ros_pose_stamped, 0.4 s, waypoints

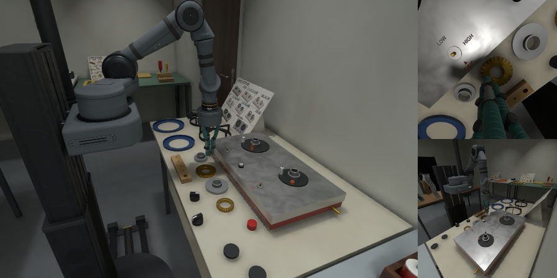R 435 79 88, 0 0 -100, -1 -100 0, 10. Base. Camera 109 -728 588, 33 83 -45, 93 -37 1
pose: {position: {x: 0.4348, y: 0.0789, z: 0.0881}, orientation: {x: 1.000, y: -0.006, z: 0.002, w: 0.002}}
gripper: {position: 0.0105}
base: {forward: 0.0000, left: 0.0000, turn_left: 0.000}

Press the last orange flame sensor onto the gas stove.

pose: {position: {x: 0.5146, y: -0.0443, z: 0.1356}, orientation: {x: 1.000, y: -0.007, z: 0.003, w: -0.001}}
gripper: {position: 0.0000}
base: {forward: -0.0001, left: 0.0000, turn_left: 0.000}
